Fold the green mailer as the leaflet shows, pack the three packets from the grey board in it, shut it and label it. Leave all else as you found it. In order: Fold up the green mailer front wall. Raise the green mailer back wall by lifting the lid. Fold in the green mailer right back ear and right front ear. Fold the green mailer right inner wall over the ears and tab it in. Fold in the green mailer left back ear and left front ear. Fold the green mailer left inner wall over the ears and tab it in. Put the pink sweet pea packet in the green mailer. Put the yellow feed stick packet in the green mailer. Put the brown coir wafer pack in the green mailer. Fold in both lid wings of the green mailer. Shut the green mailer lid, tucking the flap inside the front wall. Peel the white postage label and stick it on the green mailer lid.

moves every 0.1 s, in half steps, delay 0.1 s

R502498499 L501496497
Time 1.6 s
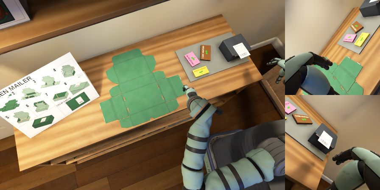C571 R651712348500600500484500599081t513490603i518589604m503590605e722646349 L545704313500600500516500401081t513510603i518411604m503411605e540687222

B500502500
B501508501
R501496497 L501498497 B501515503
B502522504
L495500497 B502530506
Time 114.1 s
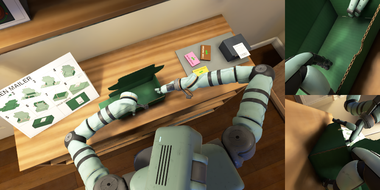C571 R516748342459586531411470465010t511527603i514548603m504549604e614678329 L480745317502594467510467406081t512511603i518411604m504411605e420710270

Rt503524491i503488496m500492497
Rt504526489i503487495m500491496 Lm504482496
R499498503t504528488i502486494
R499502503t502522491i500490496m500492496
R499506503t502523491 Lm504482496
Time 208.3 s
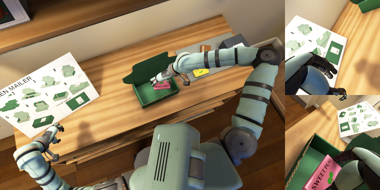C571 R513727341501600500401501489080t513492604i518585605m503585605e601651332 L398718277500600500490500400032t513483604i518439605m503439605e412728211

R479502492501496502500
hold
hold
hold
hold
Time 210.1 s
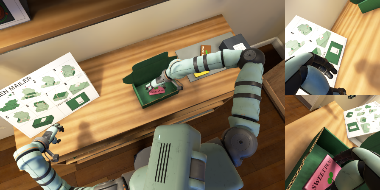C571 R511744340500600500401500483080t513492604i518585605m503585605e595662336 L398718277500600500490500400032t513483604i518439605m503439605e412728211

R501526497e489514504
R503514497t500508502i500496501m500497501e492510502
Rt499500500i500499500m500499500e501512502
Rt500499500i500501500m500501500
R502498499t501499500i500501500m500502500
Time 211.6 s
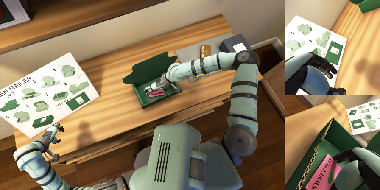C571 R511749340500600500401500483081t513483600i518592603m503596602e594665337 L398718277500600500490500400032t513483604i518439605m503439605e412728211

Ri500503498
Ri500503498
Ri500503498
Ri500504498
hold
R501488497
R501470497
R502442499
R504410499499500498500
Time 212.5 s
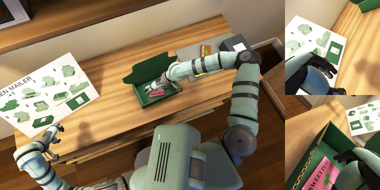C571 R511742340499600500401499484081t513483599i517592603m503596602e596661336 L398718277500600500490500400032t513483604i518439605m503439605e412728211

R517402501499504498500e527446481
R536416507500508500500e541450476
R562440518500510500500
R590466530500516500500
R609480536500520500500
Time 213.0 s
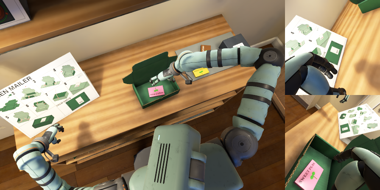C571 R524723345500600500400500493081t513483599i517593603m503596602e611651327 L398718277500600500490500400032t513483604i518439605m503439605e412728211

R617486536499520498500
R617488538499518498500
R615490538500516500500e562502444
R612492541499502498500e545502456
R608496547499482498500e524510477
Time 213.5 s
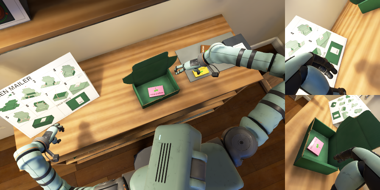C571 R556720356500600500400500506081t513483599i517593603m503596602e631652312 L399717277500600500490500400032t513483604i518439605m503439605e412728211

R596500551499464498500
R581504547499452498500
R559504538502454499500e486538530
R537504524502466499500e495550523
R523502512499482498500e497536516
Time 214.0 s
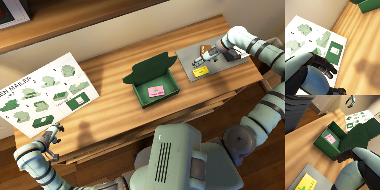C571 R575721368500600500405500469081t513483599i517593603m503596602e630660316 L399717278500600500490500400032t513483604i518439605m503439605e412728211

Re497516509
hold
R499498498i501503498
hold
hold
Ri500503498
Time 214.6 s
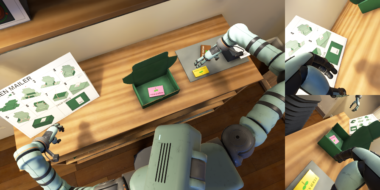C571 R576722368501600500406501467081t513483599i518593603m503596602e630662316 L399717277500600500490500400032t513483604i518439605m503439605e412728211

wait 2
R499512498501498502500
R499528498
R499550498
R497566499500498500500
R499568498
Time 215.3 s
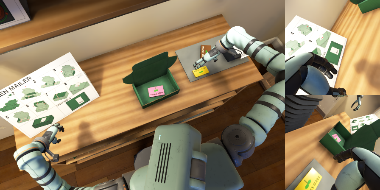C571 R576733368500600500406500465081t513483599i518593603m503596602e629667318 L399717277500600500490500400032t513483604i518439605m503439605e412728211

R499562498
R499550498e496538506
R501538497e497532503
R501528497e498526501
R501518497e498520501
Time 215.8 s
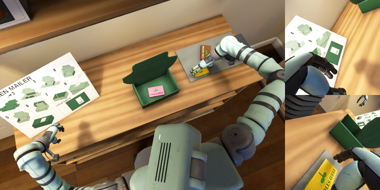C571 R576746368500600500406500465081t513483599i518593603m503596602e628675320 L399717277500600500490500400032t513483604i518439605m503439605e412728211

R499508498e498512501
hold
Ri500503498
Rt500502502i500495502m500496502
Rt500508504i500491503m500491503
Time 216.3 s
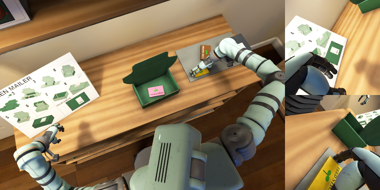C571 R576748368500600500406500465081t513483600i518592603m503595602e628677320 L399717277500600500490500400032t513483604i518439605m503439605e412728211

Rt500511505m500487503
Rt500512504i500495501m500488502
Rt500501500i500501500m500503500
Rt500505501i500498501m500505500
Rt500510502i500494502m500503500
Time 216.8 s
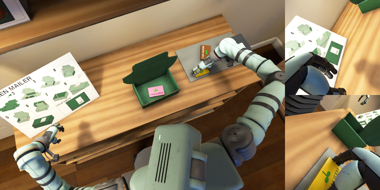C571 R576748368500600500406500465081t513488602i518585606m503588605e628677320 L399717277500600500490500400032t513483604i518439605m503439605e412728211

Rt500512502i500492502m500498500
R501498497t500511503i500490502m500495501
Rt500516504i500486501m500492500
Ri499485501
Rt501517504m500495500
Ri499488501m500497501
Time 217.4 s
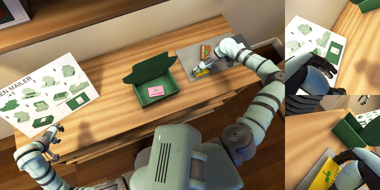C571 R576748368500600500406500465080t512490603i518582606m503583605e628677320 L399717277500600500490500400032t513483604i518439605m503439605e412728211

hold
hold
R502484499
R502464499
R499438498501500502500
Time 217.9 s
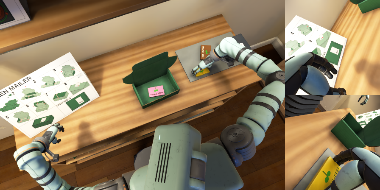C571 R576744369500600500406500465080t512490603i518582605m503584606e628675319 L399717277500600500490500400032t513483604i518439605m503439605e412728211

R499416496
R496406493500504500500t501516504m500497500
R488408489500510500500
R475430481500522500500
R462456473498534501500t500511502i500494500m500497500
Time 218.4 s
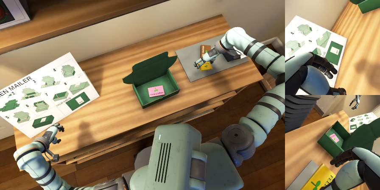C571 R573722366500600501403500474061t513503607i517572607m503581606e633664314 L399717277500600500490500400032t513483604i518439605m503439605e412728211

R443480462498542501500t500506501m500497500
R446496463500538500500t499492498i501510499m500500499e508478485
R472498480t500492498i500507499m500500499e501486496
R494498496501504502500t500487497i500508499m500502499
Rt500495498m500501500
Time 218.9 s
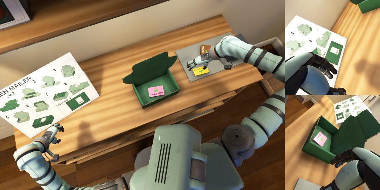C571 R563720360500600501400500499067t513500606i517578606m503580605e635660311 L399718277500600500490500400032t513483604i518439605m503439605e412728211

Rt500497499i500503500
Rt500501500
R502498499t500496500i500505500m500505500
R509500503500496500500t500491498i500510498m500510499
R518502509500490500500t500487495i500513495m500514497
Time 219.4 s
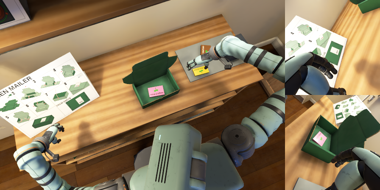C571 R565720361500600500400500496081t513492604i517588605m503587605e635660311 L399717277500600500490500400032t513483604i518439605m503439605e412728211

R521506514500488500500
R522506516500488500500
R524506515500488500500
R524506515500486500500
R524506515500486500500
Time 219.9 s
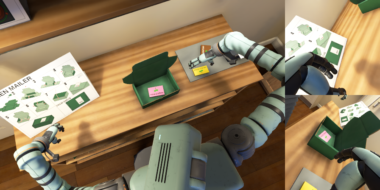C571 R570723365500600500401500485081t513484600i517595601m503595602e633663313 L399717277500600500490500400032t513483604i518439605m503439605e412728211

R524508515500488500500
R524510515502490499500
R519518513502490499500
R513536508500492500500
R509554503499496498500
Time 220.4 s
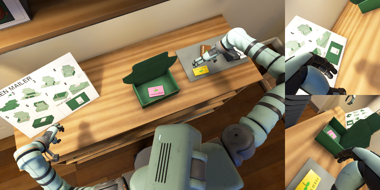C571 R576729370499600500403499475081t513483600i517595601m503595602e631667316 L399717277500600500490500400032t513483604i518439605m503439605e412728211

R504564501
R501562497
R501554497e490522509
R499542498
R499530498
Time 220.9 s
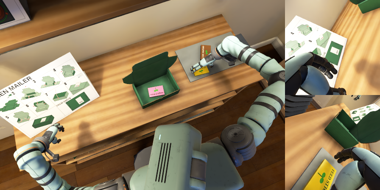C571 R576745370500600500403500475081t513483600i517595601m503595602e629674319 L399717277500600500490500400032t513483604i518439605m503439605e413728211

R501520497
hold
R501500497
Rm500499501
R499496498t500506503i500495503m500493503
Rt500511505i500490505m501487503
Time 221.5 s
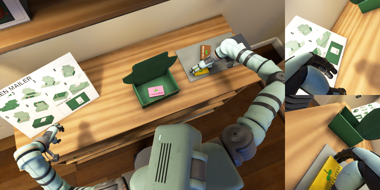C571 R576748370500600500403500475081t513483600i517595601m503595603e629676319 L399717277500600500490500400032t513483604i518439605m503439605e413728211

Ri500489504m500487502
Rt500509503i500489503
Rt500502500i500499500m500498500
Rt500506502i500500501m500497501
Rt500512503i500497502m500496501
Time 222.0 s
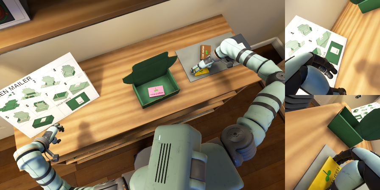C571 R576748370500600500403500475081t513490603i517586605m503586605e628676319 L399717277500600500490500400032t513483604i518439605m503439605e413728211

Rt500515503i500493502m500494500
Rt500513503i500492502m500493500
Rt500515503i500490502m500491500
hold
Rt500517503i500492502m500493500
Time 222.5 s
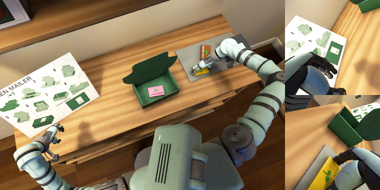C571 R576748370500600500403500475081t513491604i517585605m503584605e628676319 L399718277500600500490500400032t513483604i518439605m503439605e413728211

Rt500516503
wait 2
R502488499
R502468499
R501438497
R501410497
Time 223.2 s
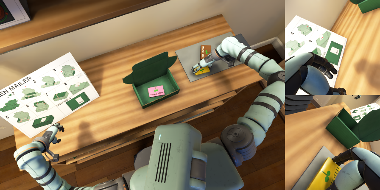C571 R576741370500600500403500475081t513491604i518585606m503584605e630673318 L399717278500600500490500400032t513483604i518439605m503439605e413728211

R494400494501504502500
R485406486500510500500
R466430473500522500500
R446458457498538501500
R423482445498540501500e509472482
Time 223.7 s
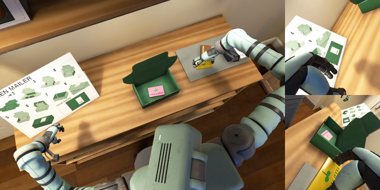C571 R569720364501600500400501492081t513491604i518584606m503584605e634662312 L399717277500600500490500400032t513483604i518439605m503439605e413728211

R402500439501534502500
R389508444
R383514452499496503500
R381516457499484503500i499494501m501494500
R381516459501480502500e427520566
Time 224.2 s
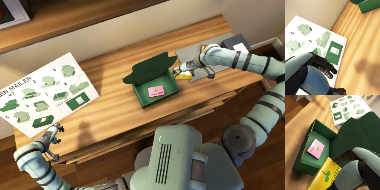C571 R539723350500600500400500502081t513491604i517584606m503584605e626663321 L399718277500600500490500400032t513483604i518439605m503439605e413728211

R383516458500478500500
R388514459500478500500
R412510468501484502500
R443506479501488502500
R470504486
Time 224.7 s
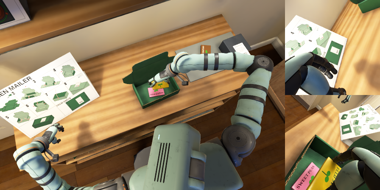C571 R512727341501600500401501485081t513491604i517584606m504583605e605668333 L398718277500600500490500400032t513483604i518439605m503439605e412728211

R492500494
hold
hold
hold
hold
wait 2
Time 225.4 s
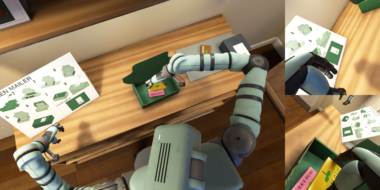C571 R511727340500600500401500484081t513491604i517585606m504583605e604669334 L398718277500600500490500400032t513483604i518439605m503439605e412728211

Rt501517503i500495501
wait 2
R504514499
R504532499500498500500
R504550499
R502562499
R502556499
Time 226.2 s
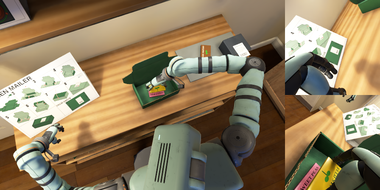C571 R511739340500600500401500483081t513491604i517585606m504583605e603675334 L398718277500600500490500400032t513483604i518439605m503439605e412728211

R502542499
R502528499
R503518497t500513503i500497501m500496501
Rt500504501i500499500m500499500
R501500497t500499500i500501500m500501500
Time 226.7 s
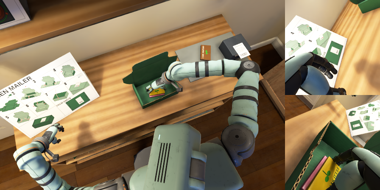C571 R511746340500600500401500483081t513490603i517586605m503584605e603680334 L399717277500600500490500400032t513483604i518439605m503439605e412728211

Rt500499500m500501500
Rt500499500i500502500m500502500
Rt500499500i500502499m500502500
Rt500496498i500506497m500507499
Rt500492495i500513493m500510496
Rt500494496i501516491
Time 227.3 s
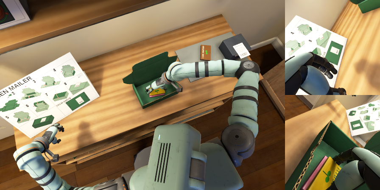C571 R511747340500600500401500483081t513484601i517589604m503591604e602680334 L398718277500600500490500400032t513483604i518439605m503439605e412728211

Rt500497499i501511494
Rt500501501i501503498
Rm500501500
Ri500500499
Rt500501499
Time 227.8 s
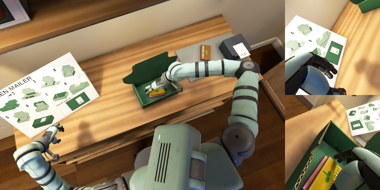C571 R511746340500600500401500483081t513482600i518594602m503596601e602680334 L398718277500600500490500400032t513483604i518439605m503439605e412728211

hold
Ri500503498
Ri500503498
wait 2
R502478499e499482503
R502454499
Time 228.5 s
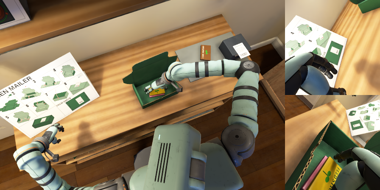C571 R511745340500600500401500483081t513483599i518594602m503597601e602678335 L399718277500600500490500400032t513483604i518439605m503439605e412728211

R506424500
R513404502500502500500
R537416509500508500500
R562440518500512500500
R591462529498516501500
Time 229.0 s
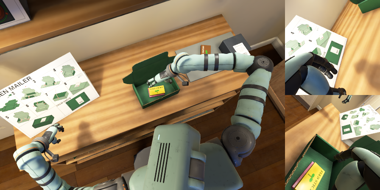C571 R519725343500600501401500489081t513483599i518594602m503597601e612666330 L398718277500600500490500400032t513483604i518439605m503439605e412728211

R613480537498520501500
R619488537500522500500
R618488539499524498500t500498499i500506496m500501499e567476440
R615490545499532498500t500493497i500510493m500506496e552472441
R609490551500540500500t499494497i500509494
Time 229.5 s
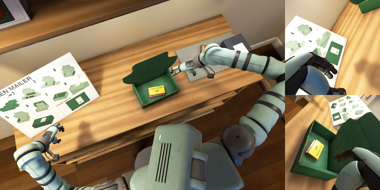C571 R551721355499600500401499513081t513481599i517597601m503598600e632660314 L399717277500600500490500400032t513483604i518439605m503439605e413728211

R589494555499548498500t498495497i500507495
R567496558499556498500t500498498i500504496
R550500557502560499500i501504496
R539502555502560499500i501503497
R536500553502560499500i501503497
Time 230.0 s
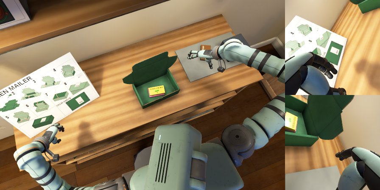C571 R569721371499600500421500561081t513476595i518601598m503602598e637657307 L399717277500600500490500400032t513483604i518439605m503439605e412728211

R534500552499560498500i500503497
R534500554500560500500i500503497
R534500554502560499500i500503497
R534502554501558497500i500503497
R534502554501558497500i500503497
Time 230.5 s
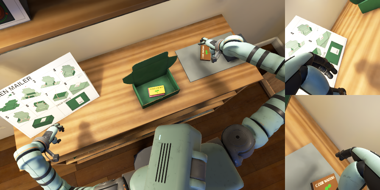C571 R579722387500600499467501594081t513476595i518601598m503602597e634659311 L399717277500600500490500400032t513483604i518439605m503439605e412728211

R532500553502560499500i500503497
R531500551502558499500i500503497e471506533
R526500540504544499500i500503497
R514498525503528497500i500503497
R506496511501514497500i500503497
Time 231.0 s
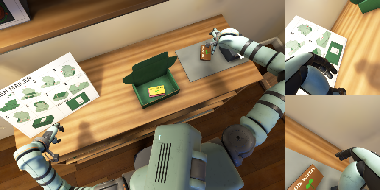C571 R587722399500600500512500599081t513476595i517601598m503602597e629660317 L399717277500600500490500400032t513483604i518439605m503439605e413728211

R501496502i501503497
Ri501503497
Ri500503497
Ri500503497
Ri500503497
Ri500503497
R497496497i500503497
Ri500503497
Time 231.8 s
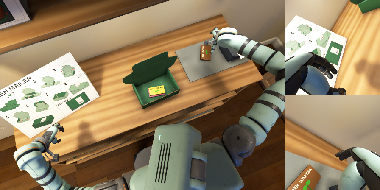C571 R587722399500600500513500599081t513476595i517601598m503602597e628660318 L399717277500600500490500400032t513483604i518439605m503439605e413728211

Ri500503497
Ri501503497
Ri501503497
Ri500503497
Ri500503497
Ri500503497
Ri500503497
Ri500503497
Ri500502497
Ri500502497
Ri500503497
Ri501503497
Ri501503497
Ri501503497
Ri500503497
Ri500503497
Ri500503497
Ri500503497
Ri500503497
Ri500503497
Ri500503497
Ri500503497
Ri500503497
Ri500503497
Ri500503497
Ri501503497
Ri501502497
hold
R502500499
R502512499i500500499
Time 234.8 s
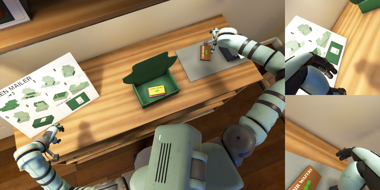C571 R587723399500600500513500599081t513476595i518603596m503602597e628660318 L399717277500600500490500400032t513483604i518439605m503439605e413728211

R501526497
R500548500500502500500
R500568500
R500570500501500502500
R502562499
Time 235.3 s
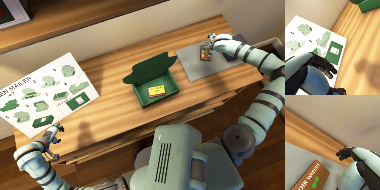C571 R587738400500600500514500599081t513476595i518603596m503602597e626667321 L399717277500600500490500400032t513483604i518439605m503439605e413728211

R501550497
R499538498
R501526497
R501518497
R501508497
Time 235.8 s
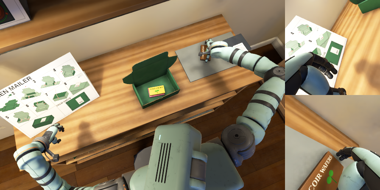C571 R587748400500600500514500599081t513476595i518603596m503602597e625672322 L399717277500600500490500400032t513483604i518439605m503439605e413728211

R499500498
hold
Rt500502502i500498502m500497502
Rt500508505i500492505m500491505
Rt500512507i500488508m500488507
Ri500487507m500489506
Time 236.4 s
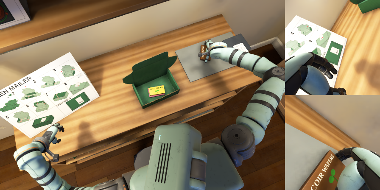C571 R587749400500600500514500599081t512482599i518597600m503596602e625672322 L399717277500600500490500400032t513483604i518439605m503439605e413728211

Rt500502501i500496502m500495503
Rt500497498i500494502m500499500
Rt500503500i499492503m500498500
Rt501509502i499491503m500496500
Rt501512504i499492503m500495501
Ri500490504m500493502
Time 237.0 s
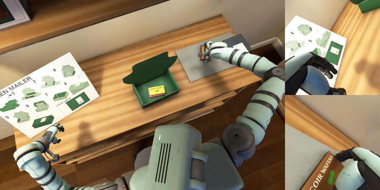C571 R587748400500600501514499599081t513484600i518593602m503593603e625672322 L399717277500600500490500400032t513483604i518439605m503439605e413728211

Rt500510503i500488504
Rt499510503
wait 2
R501484497e497488503
R501462497
R501432497
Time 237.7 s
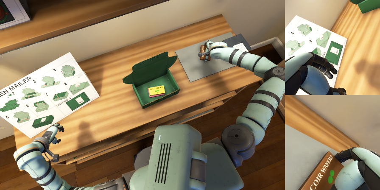C571 R587746400500600500514500599081t513486601i518593603m503592604e625670322 L399718277500600500490500400032t513483604i518439605m503439605e412728211

R501406496
R497398490500494500500
R491408484500486500500
R482434472500472500500
R474462460497456499500
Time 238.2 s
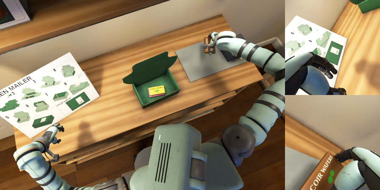C571 R585722396500600501502499600081t513486601i518593603m503592604e630660316 L399717277500600500490500400032t513483604i518439605m503439605e412728211

R469482451498448501500
R468494445500444500500
R465498444500442500500
R465498444499442503500
R465500444498442501500
